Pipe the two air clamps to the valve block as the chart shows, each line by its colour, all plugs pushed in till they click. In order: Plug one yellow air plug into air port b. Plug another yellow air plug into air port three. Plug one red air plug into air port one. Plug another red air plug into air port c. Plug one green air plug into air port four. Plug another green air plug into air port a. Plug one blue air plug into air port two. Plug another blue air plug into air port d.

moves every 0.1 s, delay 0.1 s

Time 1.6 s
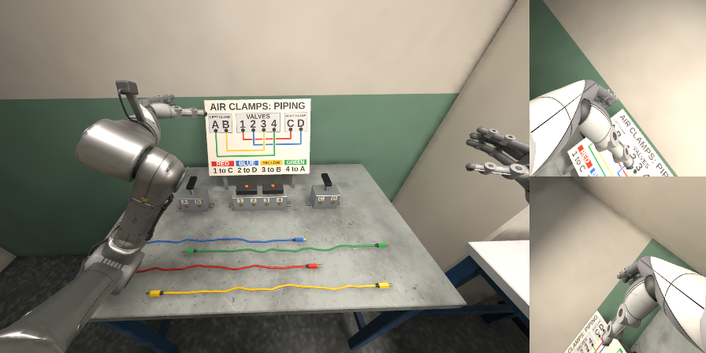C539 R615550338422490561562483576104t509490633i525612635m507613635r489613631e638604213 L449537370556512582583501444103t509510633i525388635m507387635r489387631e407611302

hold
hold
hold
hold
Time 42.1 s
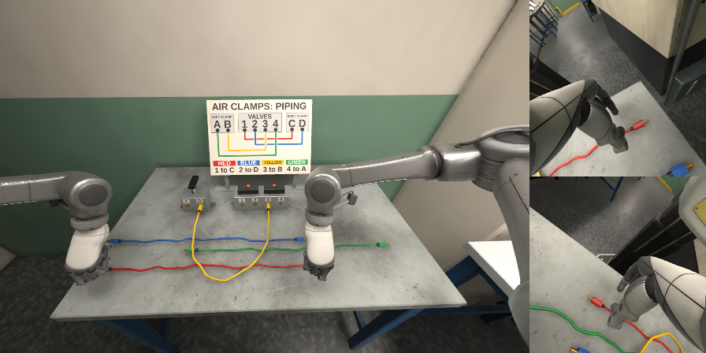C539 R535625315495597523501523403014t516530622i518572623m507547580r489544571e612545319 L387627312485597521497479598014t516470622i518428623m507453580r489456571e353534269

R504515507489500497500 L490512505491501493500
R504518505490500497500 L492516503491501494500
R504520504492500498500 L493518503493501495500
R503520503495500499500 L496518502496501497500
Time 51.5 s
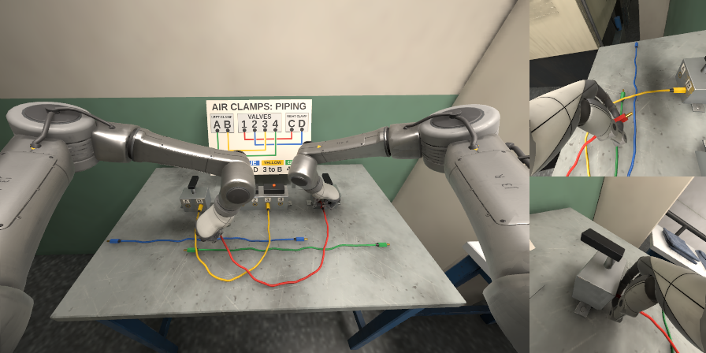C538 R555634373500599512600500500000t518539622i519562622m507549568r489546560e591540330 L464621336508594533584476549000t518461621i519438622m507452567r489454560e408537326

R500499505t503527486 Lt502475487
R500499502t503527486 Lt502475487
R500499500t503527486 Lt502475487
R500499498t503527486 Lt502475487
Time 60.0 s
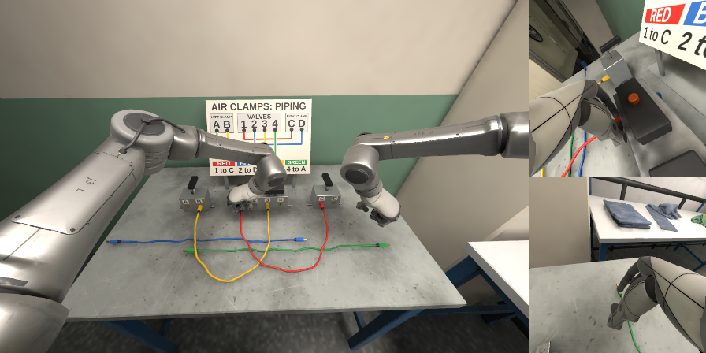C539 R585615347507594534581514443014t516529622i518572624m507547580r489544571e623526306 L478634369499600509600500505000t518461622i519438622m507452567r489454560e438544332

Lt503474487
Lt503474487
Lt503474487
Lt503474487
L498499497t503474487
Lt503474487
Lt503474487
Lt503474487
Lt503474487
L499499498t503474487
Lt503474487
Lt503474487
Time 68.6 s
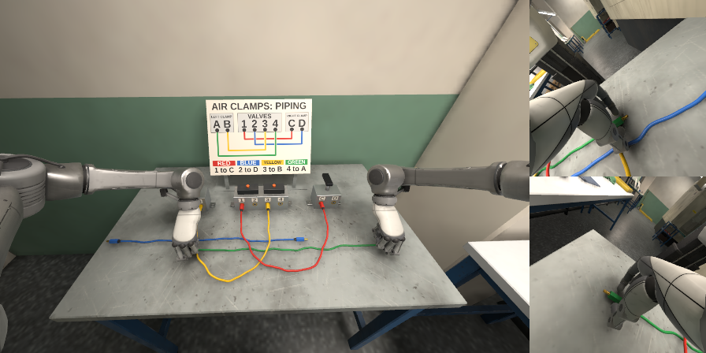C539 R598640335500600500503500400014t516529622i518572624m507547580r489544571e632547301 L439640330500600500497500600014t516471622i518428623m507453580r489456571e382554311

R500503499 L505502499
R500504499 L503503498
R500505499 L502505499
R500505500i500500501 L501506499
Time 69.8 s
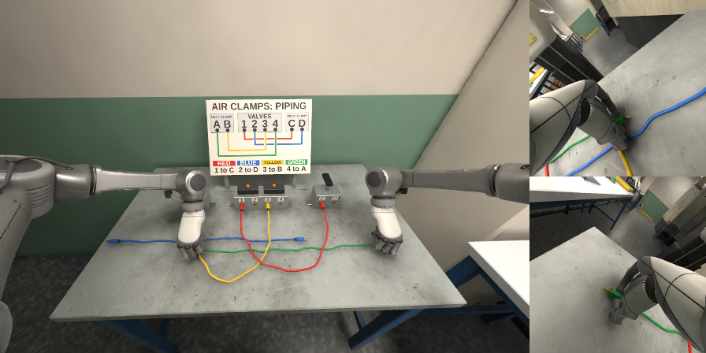C539 R597643336500600500503500400003t518537620i519565620m507547575r489544566e631548302 L441642331500600501497499600005t517467620i519438620m507453575r489456567e383556312

Rt500507499i501495499m500501500r500501500 Lt501490499i501504499
Rt501518494i502485493m500501500r500501500 Lt502479494i503514493r500499499
Rt502525490i504478488m500501498r500501498 Lt503472490i504521488m500499498r500499499
Rt502523491m500500497r500501497 L500503497t503473490r500499498
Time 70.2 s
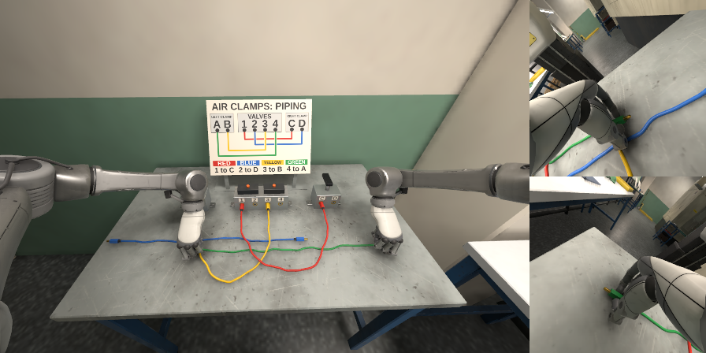C539 R597643336500600500503500400002t518538620i519564620m507548573r489545565e631548302 L441642331500600501497499600003t517466620i520439620m507453572r489455564e383556312

R500500499t502524491i504478489m500500497r500501497 L500501497t503473490i503519489m500499497r500499498
R500496499t502524491m500501497r500501498 L500497498t503475490i503517490r500499498
R499490499t502524490 L499491498500501500500t502478492i503515492
R497485499501499500500t502524490 L499485499501502500500t502482494i503514494e502488502
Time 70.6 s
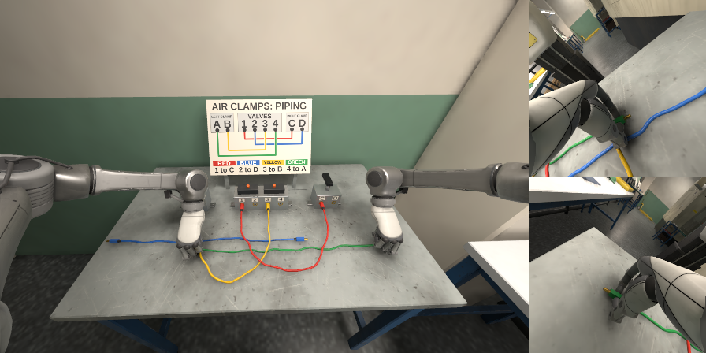C539 R597642336500600500503500400000t518539621i520563621m507548569r489546561e631548302 L442642331500600501497499600002t517463621i519439621m507452569r489454561e383556312

R493479498503497499500t502523489i503478487 L498479499502503501500t502483494m500500501r500501501e501485502
R489475498504496499500t503524488i504477486 L497476500503505501500t502482493i502516492m500500502e499484501
R484475498504494499500t503525487 L496476501504509500500t502481493i498517491
R479475499505492499500t502525487i504476485 L496475503506511500500t502480492i499518490r500500501
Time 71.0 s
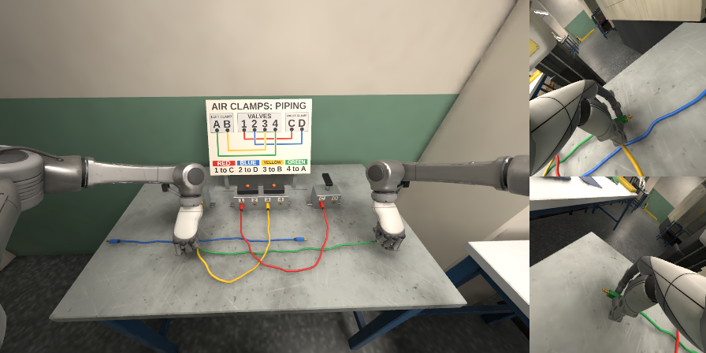C539 R595634335501600504507504400000t518540621i520563622m507549568r489547561e632542300 L441634331499600504502496600000t518461621i524439623m507452569r489454562e382549311

R475479498506491499500t503525487r500500499 L495479502507513502500t502479491i502520488
R473480499507490498500t503525487 L495481503507515503500t502478490
R471483499507490498500t503525487 L495483503507516503500t502477489i504521487
R470486498506489498500t503525487 L494486504507516503500t503477489m500500499r500500499
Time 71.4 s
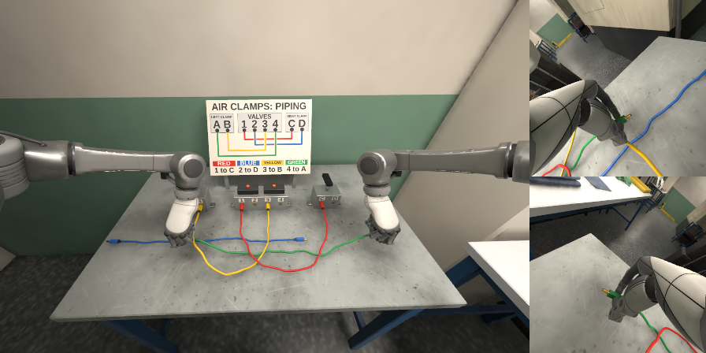C539 R585624336502599513520513403000t518540621i520563622m507549568r489547560e630537302 L439625333499599514522487597000t518461622i519438623m507452570r489454562e382541310

R469489498506489498500t503525487e482492517 L494489504506516504500t502476488i504522486
R469490499505489499500t503525487 L494490504505516504500t503476488i504523485
R469492499504488499500t503525487 L494492504504517505500t503475488
R469494499503488499500t503525487 L494494504503517505500t503474487i505524484
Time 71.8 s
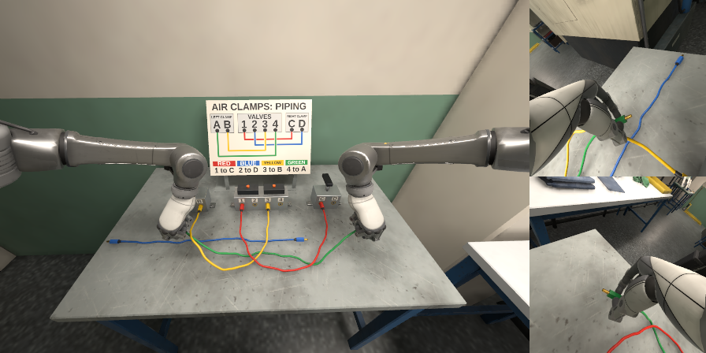C539 R571620336502597523537521409000t518540621i520563622m507549568r489546560e624533308 L436620335499597524546479586000t518461622i520438623m507452569r489454562e382536310

R468495500503488498500t503525487 L494496504502517505500t503473486m500500499r500499499
R468497499503488499500t503525487 L494498504502517505500t503473486i505525484
R468499499502488499500t503525487 L494499504501517505500t503472485i506525483
R469499499502488499500t503525487 L494500504499517506500t503472485m500500499
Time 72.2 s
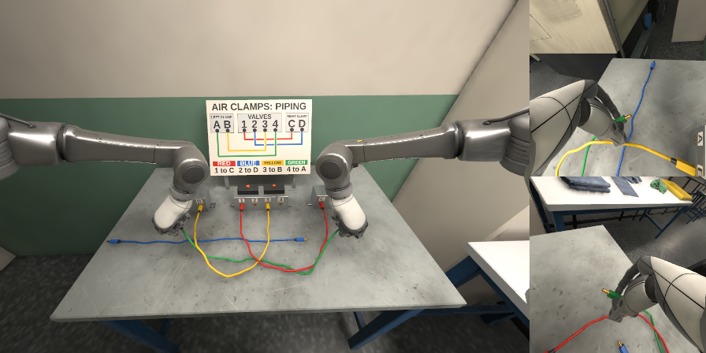C539 R557618336499596528553524419000t518540621i520563622m507549568r489546560e614533316 L434618338499596527568481570000t518461622i519438623m507452569r489454561e384533311

R469500500502488499500t503525487 L494502504498517506500t503472485
R470502500501489500500t503525487e470500517 L494504503497517505500t503472485e506497503
R471503499501489500500t503525487e470500515 L494505503496517504500t503472485e506497503
R471502499502489500500t503525487e472503513 L495506503495517504500t503472485
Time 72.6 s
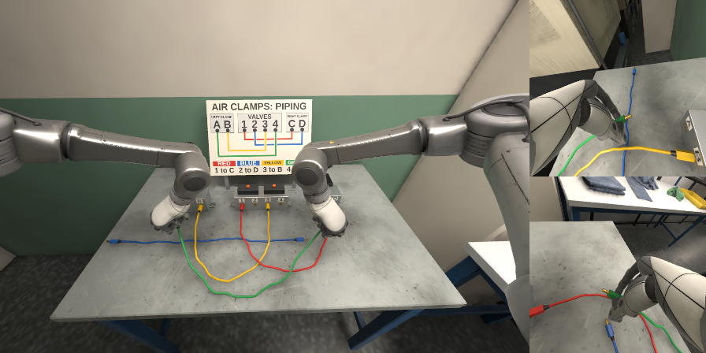C539 R544618337495596529567524430000t518540621i520563622m507549568r489546560e601533324 L431619340498597525586489551000t518461622i519438623m507452568r489453561e386531312

R472503499502489500500t503525487 L495507503494517503500t503472485
R473503499502489499500t503525487 L494509503494516503500t503472485
R473503499502490499500t503525487 L494511504494515502500t503472485
R475503500502490500500t503525487 L495512505494514502500t503472485
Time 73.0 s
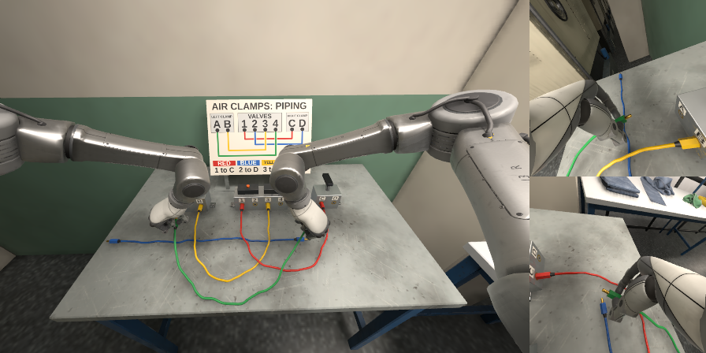C539 R531620337492595530578525443000t518540621i520563622m507549568r489546560e589533329 L428622341499599516596496528000t518461622i519438623m507452568r489453561e387531313

R479502499502491500500t503525487 L497513506495512501500t503472485
R483500499502493500500t503525487 L498514506496509500500t503472485
R489499499501496500500t503525487 L499512505498505500500t503472485
R494499499501498500500t503525487 L500509504t503472485
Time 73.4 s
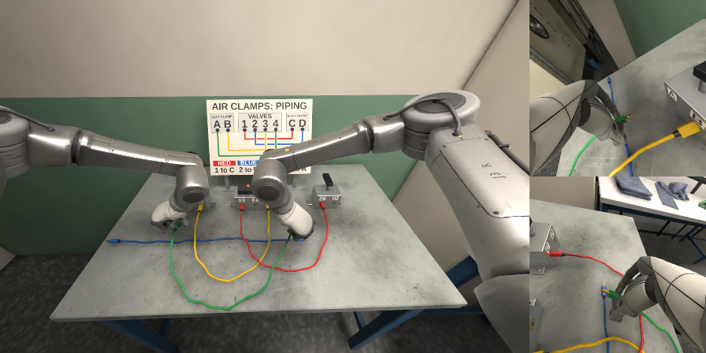C539 R521621337488594532585526455000t518540621i520563622m507549568r489546560e579534332 L427629344500600508600499510000t518461622i519438623m507452568r489453561e388533314

R498499499501499500500t503525487 L501504502t503472485
Rt503525487 L501500500t503472485
Rt503525487 Lt503472485
Rt503525487 Lt503472485
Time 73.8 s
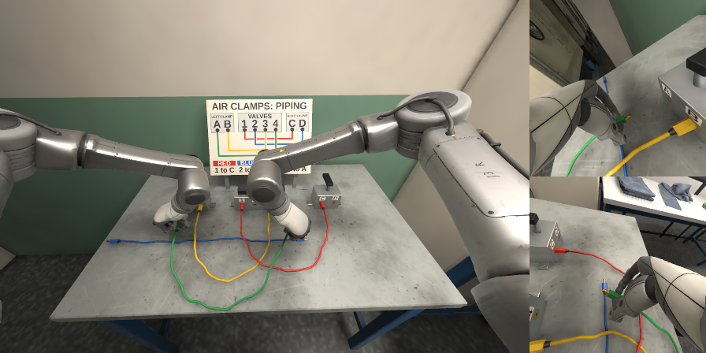C539 R519621337488594532586526457000t518540621i520563622m507549568r489546560e577534332 L426632345500600507600499508000t518461622i519438623m507452568r489453561e389535314

Rt503525487 Lt503472485
Rt503525487 Lt503472485
Rt503525487 Lt503472485
Rt503525487 Lt503472485
Rt503525487 L502499499t503472485
R502500499t503525487 Lt503472485
Rt503525487 Lt503472485
R501499499t503525487 L501499499t503472485
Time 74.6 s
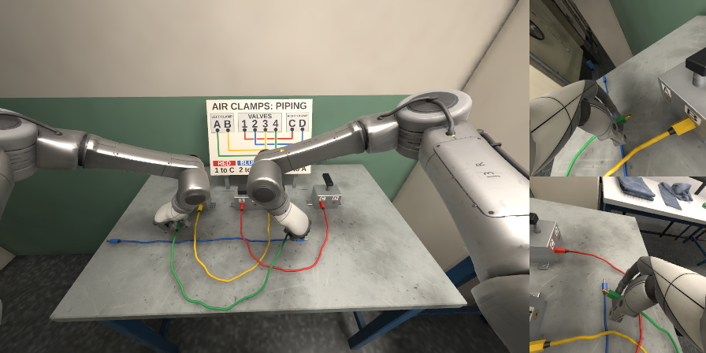C539 R520621337488594532586526457000t518540621i520563622m507549568r489546560e577534332 L427632345500600507600499508000t518461622i519438623m507452568r489453561e389535315

Rt503525487 Lt503472485
Rt503525487 Lt503472485
Rt503525487 L501499501t503472485
Rt503525487 L501501506t503472485
Rt503525487 L500502512501500501500t503472485
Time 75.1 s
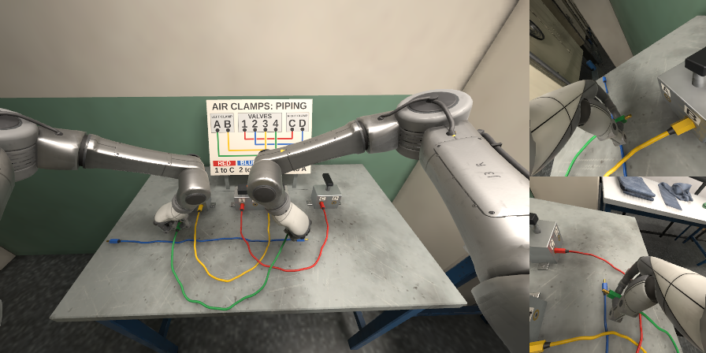C539 R520621337488594532586526457000t518540621i520563622m507549568r489546560e577534332 L427632346500600507600499508000t518461622i519438623m507452568r489453561e389535315

Rt503525487 L500503518503500501500t503472485
Rt503525487 L500503520503500501500t503472485
Rt503525487 L500502520t503472485
Rt503525487 L500501519t503472485
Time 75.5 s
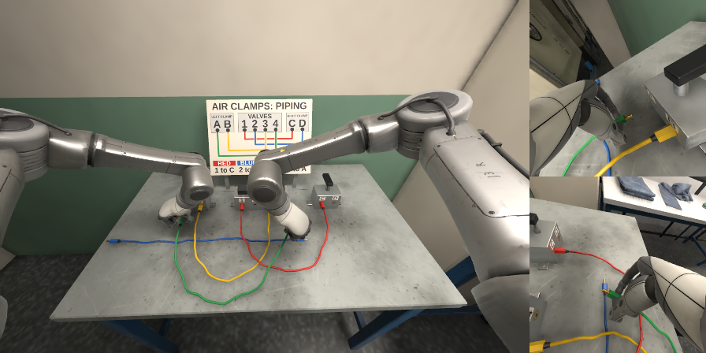C539 R520621337488594532586526457000t518540621i520563622m507549568r489546560e577534332 L426633353499600510600500509000t518461622i519438623m507452568r489453561e392537317

Rt503525487 L500500516501500500500t503472485
Rt503525487 L500499513t503472485
Rt503525487 L500498512t503472485
Rt503525487 L500498510t503472485
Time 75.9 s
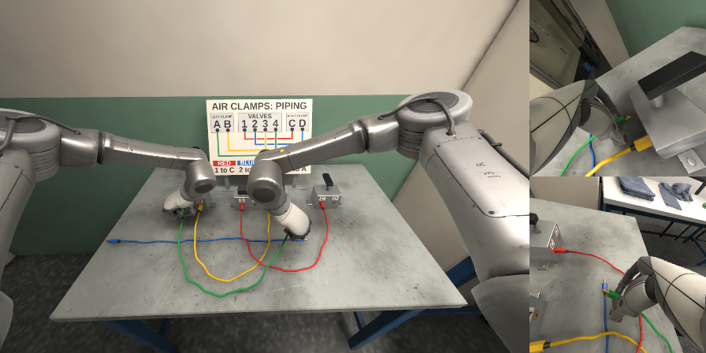C539 R520621337488594532586526457000t518540621i520563622m507549568r489546560e577534332 L426634361499599510600500509000t518461622i519438623m507452568r489453561e394538318

Rt503525487 L501499507t503472485
Rt503525487 L501499505t502472485
Rt503525487 L501499503t502472485i506526482
Rt503525487 L501499502t502472485
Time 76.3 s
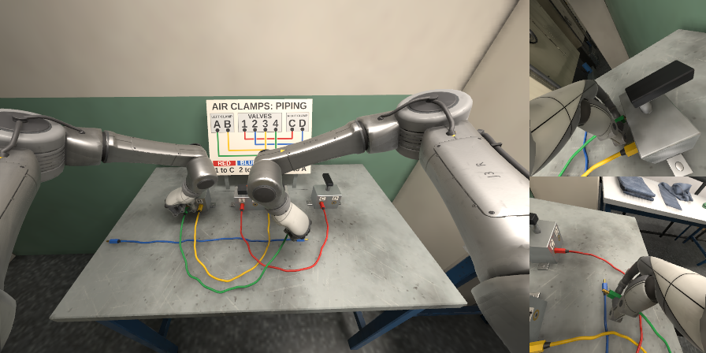C539 R520621337488594532586526457000t518540621i520563622m507549568r489546560e577534332 L426634365499599510600500509000t518461622i519438623m507452568r489453561e395538319

Rt503525488 Lt502472485
Rt503525488 Lt502472485
Rt503525487 Lt502472485
Rt503525487 Lt502472485
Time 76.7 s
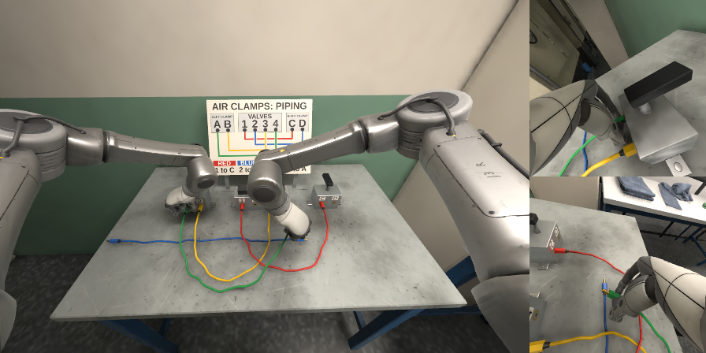C539 R520621337488594532586526457000t518540622i520562622m507549568r489546560e577534332 L426634366499599510600500509000t518461622i519438623m507452568r489453561e395539319

Rt503525487 L501498502t502472485
Rt503525487 L501498505t502472485
Rt503525487 L501499507t502472485
Rt503525487 L501499507t502472485
Rt503525487 L501499508t502472485
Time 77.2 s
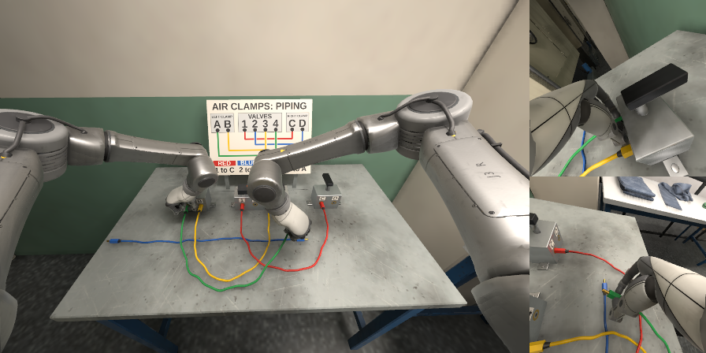C539 R520621337488594532586526457000t518540621i520562622m507549568r489546560e577534332 L426634367499599510600500509000t518461622i519438623m507452568r489453561e396539320

Rt503525487 L501499508t502472485
Rt503525487 L501499508t502472486
Rt503525487 L501499506t502472486
Rt503525487 Lt503472486
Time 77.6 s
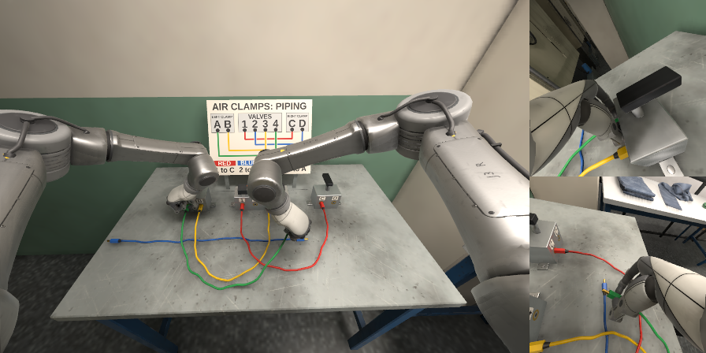C539 R520621337488594532586526457000t518540621i520562622m507549568r489546560e577534333 L426634369499599510600501509000t518461622i519438623m507452568r489453561e397539321

Rt503525487 Lt503472485
Rt503525487 L501499505t503472485
Rt503525487 L501499502t503472485
Rt503525487 L501499500t503472486
Rt503525487 L501499498t503472486
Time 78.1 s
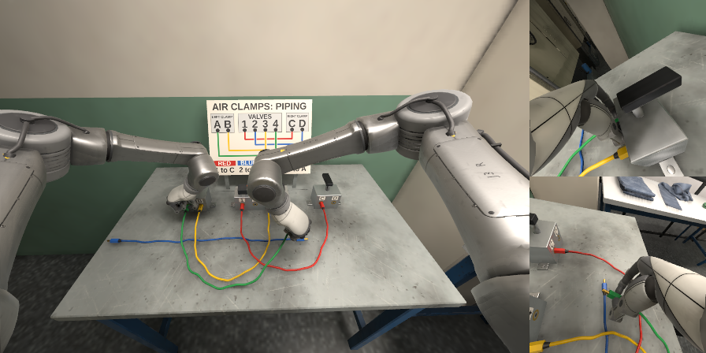C538 R520621337488594532586526457000t518540621i520562622m507549568r489546560e577534333 L426634369499599511600500509000t518461622i519438623m507452568r489453561e396539321

Rt503525487 L501499498t503472486
Rt503525487 L501499498t503472485
Rt503525487 Lt503472485
Rt503525487 Lt503472485
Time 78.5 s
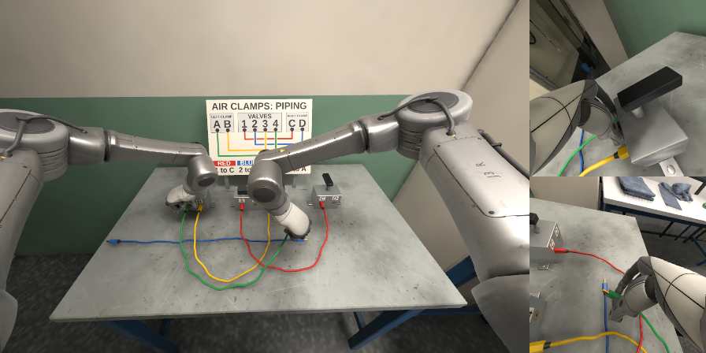C539 R520621337488594532586526457000t518540621i520562622m507549568r489546560e577534332 L426634368499599511600500509000t518461622i519438623m507452568r489453561e396539319

Rt503525487 Lt503472485
Rt503525487 Lt502485494i503514493
Rt503525487 Lt500499500i500501500
Rt503525487 Lt500501500i499500500
Rt503525487 Lt500501500i499499500
Rt503525487 Lt500501499
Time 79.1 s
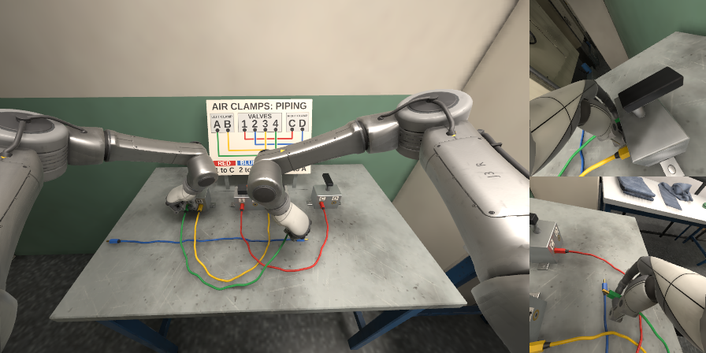C539 R520621337488594532586526457000t518540621i520562622m507549568r489546560e577534332 L426634368499599511600500509002t518462623i519437624m507452568r489453561e396539319

Rt503525487 Lt500501500i500499500
Rt503525487 Lt499505500i499495500m500500501r500500501
Rt503525487 Lt498509500i498491500m500501506r500502505
Rt503525487 L501499499t499507500i499491500m500502508r500501506
Rt503525487 Lt499506500i499496500m500501508r500501506
Rt503525487 Lt499505500m500500506r500501505
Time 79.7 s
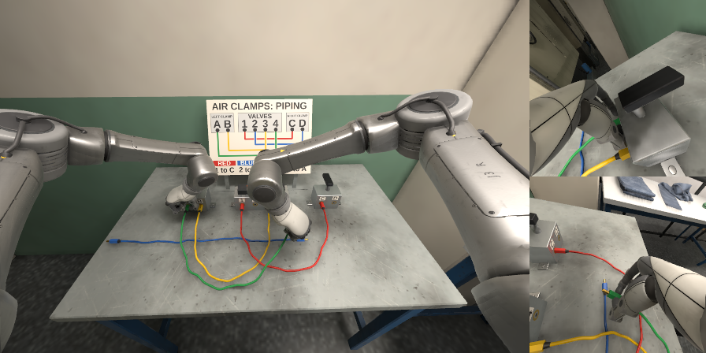C539 R520621337488594532586526457000t518540621i520562622m507549568r489546560e577534332 L426634367499599511600500509010t517467622i518428624m507453573r489455565e396539319

Rt503525487 Lt499505501i500501500r500502504
Rt503525487 Lt499506501i500501500m500500502
Rt503525487
Rt503525487 L502498499t499506501
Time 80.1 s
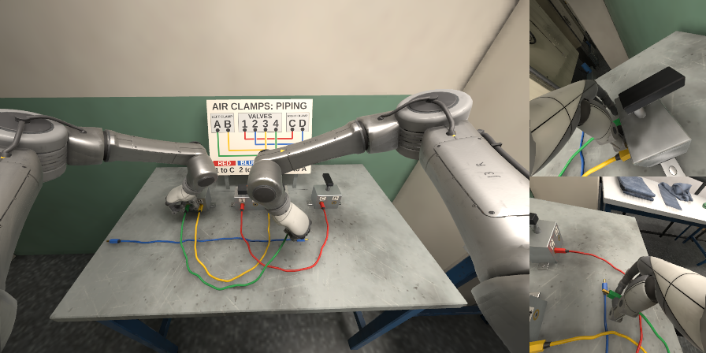C539 R520621337488594532586526457000t518540621i520562622m507549568r489546560e577534332 L426634367499599511600500509012t517469622i518428624m507453579r489457571e396539319

Rt503525487 Lt499506501
Rt503525487 L502497499
R501500500500499500500t503525487 L502494499
R500501500499498499500t503525487 L500489498t500501500
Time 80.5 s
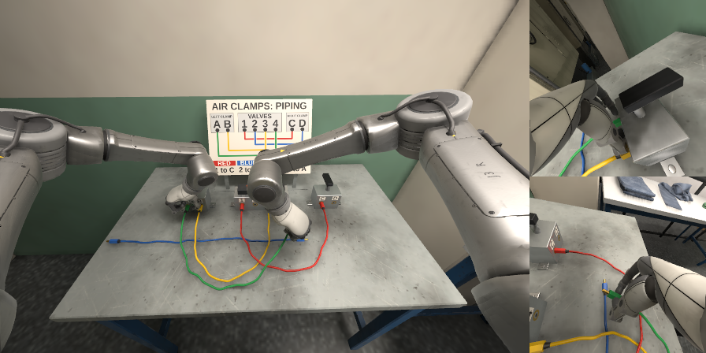C539 R520621337488594532586526457000t518540621i520562622m507549568r489546560e577534332 L426633367499599511600500509017t516474623i518428624m507453580r489457571e396538319

R500501501499497498500t503525487 L499482497501499500500t500497500
R499502503498496497500t503525487 L496475494502497500500t501496499
R498504505497493496500t503525487 L492471491503495501500e492481492
R498506507496491495500t503525487 L488472486505492501500
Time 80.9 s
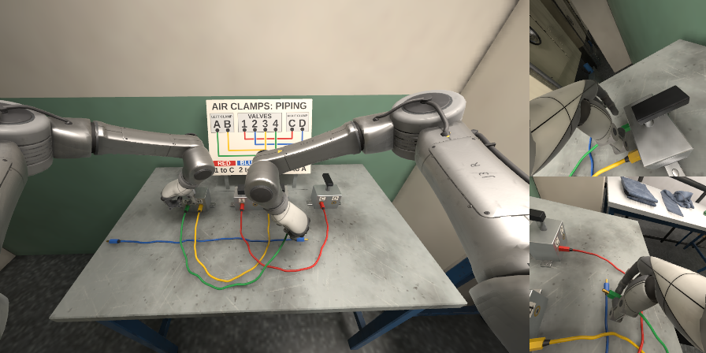C539 R519622338490595529590521461000t518540621i520562622m507549568r489546560e575535332 L424624366499599513599500512014t516471622i518428624m507453580r489457571e393534317

R498507509494489494500t503525487 L484474482507489500500
R497507509494487494500t503525487 L480479479507488500500
R497507508494486494500t503525487 L478484476507486500500
R497507508494487494500t503525487 L477488475507485500500
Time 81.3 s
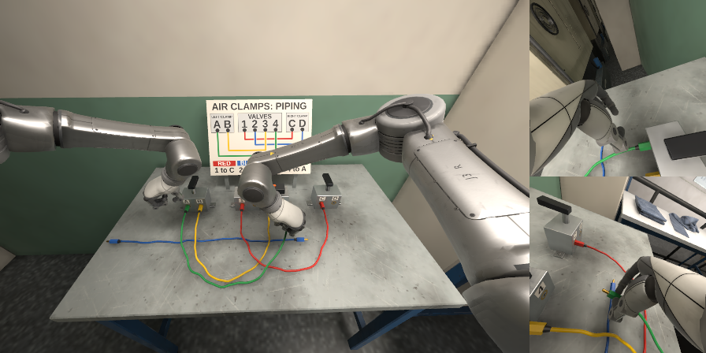C539 R518626342494598518597510477000t518540621i520562622m507549568r489546560e570537334 L417615358495597523596498527014t516471622i518428624m507453580r489457571e386526310

R498506508494488495500t503525487 L476491474507485500500
R498506508494489496500t503525487 L476495474506484499500
R498507508495491497500t503525487 L477500475504485498500
R500507507497494498500t503525487 L479503478503487499500
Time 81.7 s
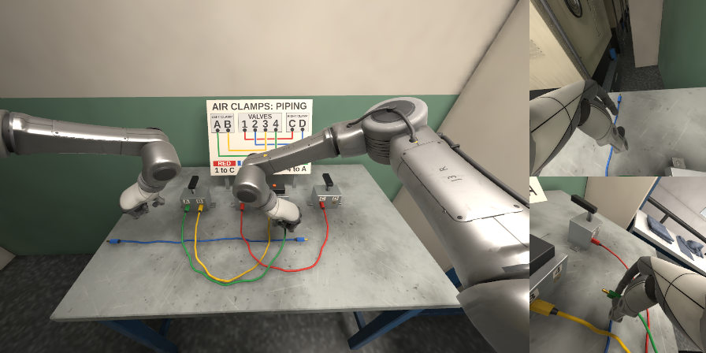C539 R517629346499600508600501493000t518540621i520562622m507549568r489546560e564538334 L406612348491594531587492548014t516471622i518428624m507453580r489457571e376524301

R500505506499496499500t503525487 L483505482502489499500
R501504504t503525487 L488505486501491499500
R501503502t503525487 L492504490500494499500
R501501501t503525487 L496502494
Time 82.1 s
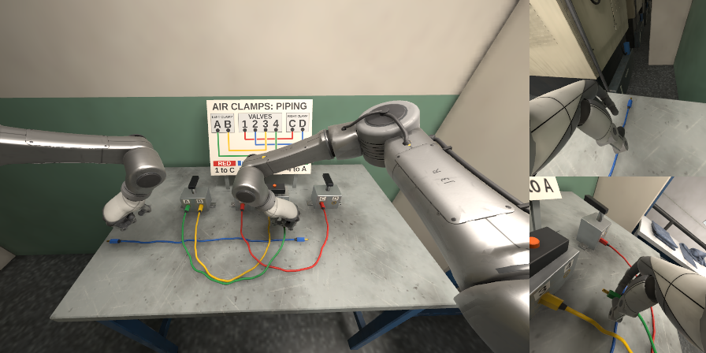C539 R517632348501600506600500498000t518540621i520562622m507549568r489546560e562540335 L399614341488594533579489561014t516471622i518428624m507453580r489457571e370526294

Rt503525487 L499500498500499500500
Rt503525487 L501499499
Rt503525487
Rt503525487
Rt503525487
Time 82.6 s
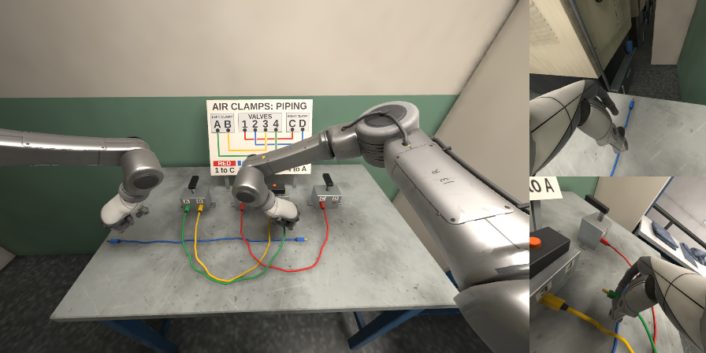C539 R517632349500600506600500498000t518540621i520562622m507549568r489546560e562540335 L398615340488594532578489562014t516471622i518428624m507453580r489457571e369526293

Rt504525487
R501500501t504525487
R501502506t504525487
R501503511t504525487
R501504517500499501500t504525487
R501504519t504525487
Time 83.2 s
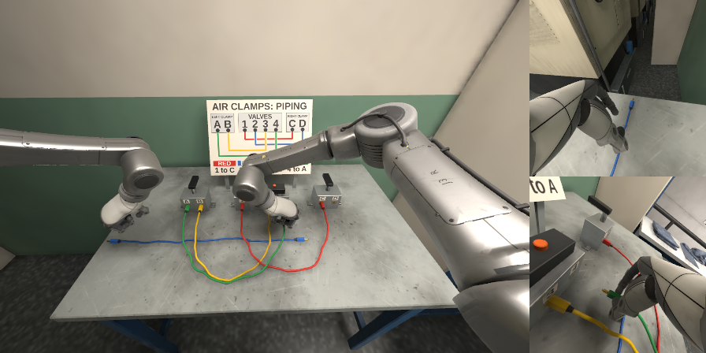C539 R517633352500600506600500498000t518540622i520562622m507549568r489546560e562541335 L398615340488594532578489562014t516471622i518428624m507453580r489457571e369526293

R501503518t504525487
R501501517501500500500t504525487
R500500515t504525487
R500499513t504525487
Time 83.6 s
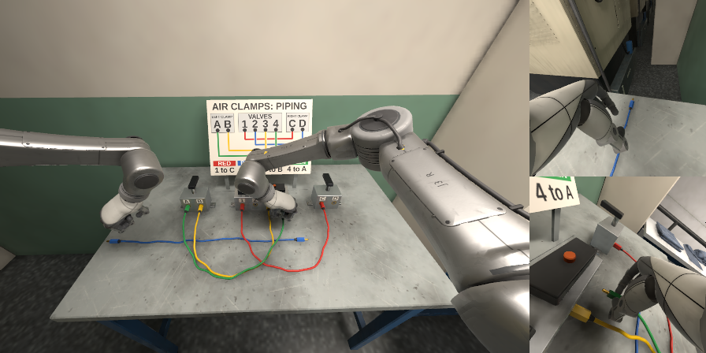C539 R516634360500600506600500499000t518540622i520562622m507549568r489546560e560543335 L398615340488594532578489562014t516471622i518428624m507453580r489457571e369526293

R501499511t504525487
R502499509t504525487
R501499507t504525487
R501499505t504525487
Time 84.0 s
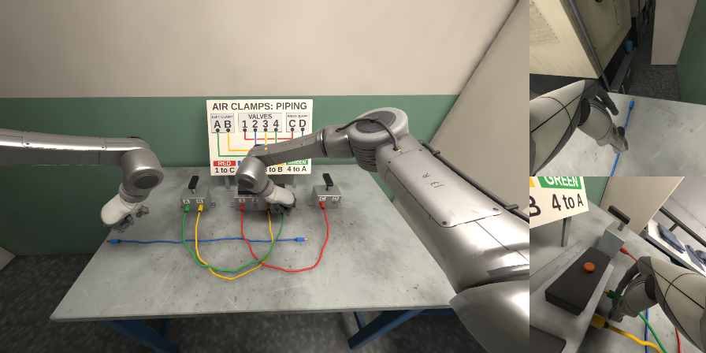C539 R516634366500600506600500499000t518540621i520562622m507549568r489546560e559543335 L398615340488594532578489562014t516471622i518428624m507453580r489457571e369526293

R500499503t504525487
R501499502t504525487
R501499501t504525487
Rt504525487
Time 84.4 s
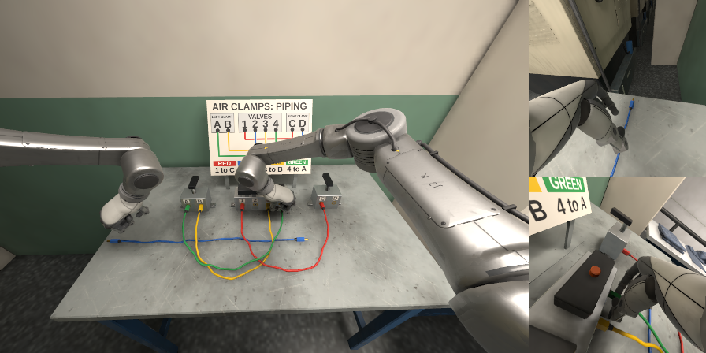C539 R516634367500600506600500499000t518540622i520562622m507549568r489546560e558544335 L398615340488594532578489562014t516471622i518428624m507453580r489457571e369526293

Rt504525487
Rt504525487
R501499502t504525487
R501499505t504525487
R501499506t504525487
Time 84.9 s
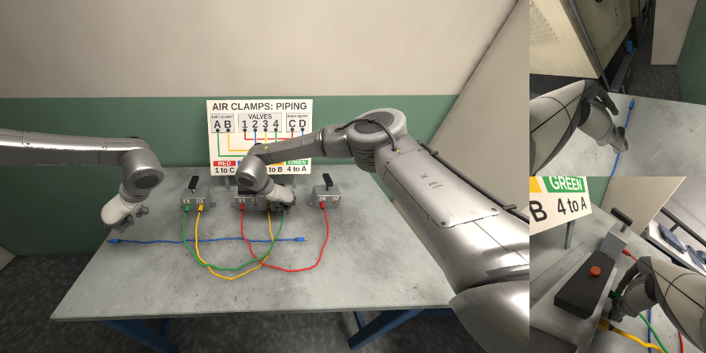C539 R516634368500600506600500499000t518540622i520562622m507549568r489546560e558544335 L398615340488594532578489562014t516471622i518428624m507453580r489457571e369526293

R501499506t504525487
R501499507t504525487
R501499508t504525487
R501500508t504525487
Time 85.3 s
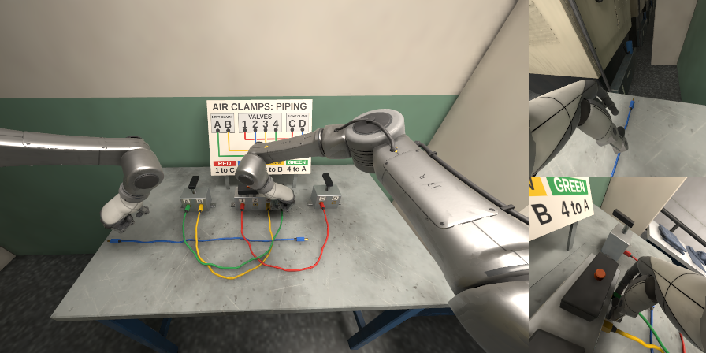C538 R516634370500600506600500499000t518540622i519562622m507549568r489546560e558544336 L398614341488594532578489562014t516471622i518428624m507453580r489457571e369526294

R501500506t504525487
Rt503525487
Rt503525487i505477485
R501499504t503525487
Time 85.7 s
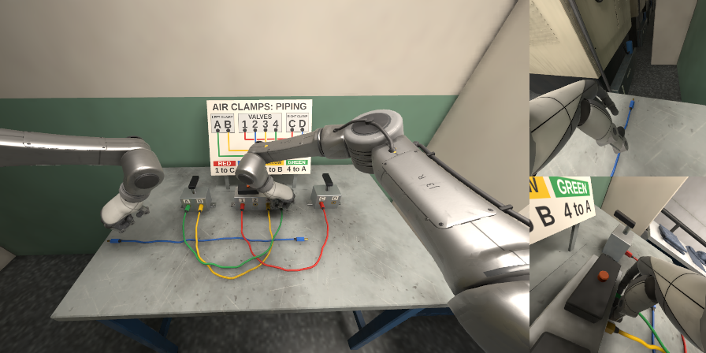C538 R516634371500600506600500499000t518540621i519562622m507549568r489546560e557545336 L398615341488594532578489562014t516471622i518428624m507453580r489457571e369526294

R501499502t503525487
R501499500t503525487
R501499498t503525487
R501499497t503525487
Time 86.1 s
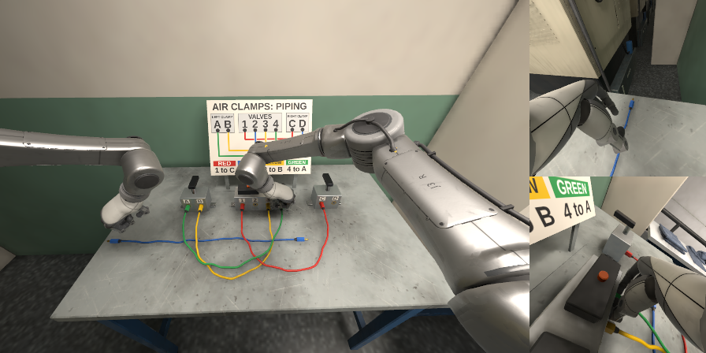C539 R516634370500600506600500499000t518539621i519563622m507549568r489546560e558544335 L398615341488594532578489562014t516471622i518428624m507453580r489457571e369526294

Rt503525487
Rt503525487
Rt503525487
Rt502525487
Rt501513495i502487494
Rt500501500i500499500
Rt500499500i500501500
hold
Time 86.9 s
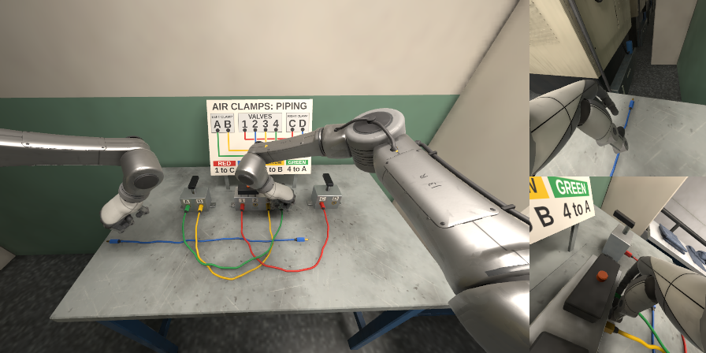C539 R516634369500600506600500499001t518539622i519563622m507549568r489546560e558544335 L398615340488594532578489562014t516471622i518428624m507453580r489457571e369526293

R501500498t500499499i500501499
Rt500499500i500501500
Rt499495500i499505500m500500501r500500501
Rt499492500i499508501m500499505r500498505
Rt498491500m500498508r500497507
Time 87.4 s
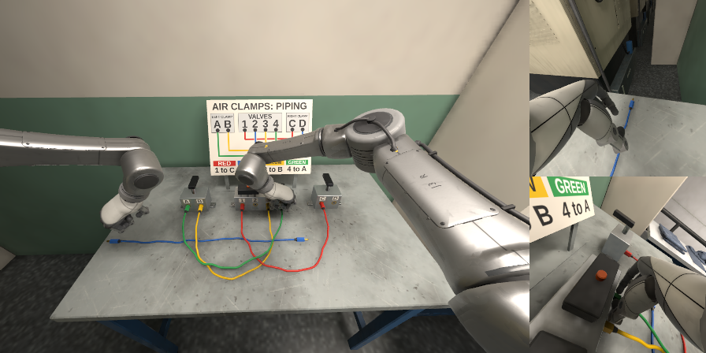C539 R516634369500600506600500499007t517536621i518568622m507549569r489546561e558544335 L398615340488594532578489562014t516471622i518428624m507453580r489457571e369526293

Rt498491501i499502501m500498508r500497507
Rt499491502i500500501m500500506r500499506
R499499499
Rt499492501m500500502
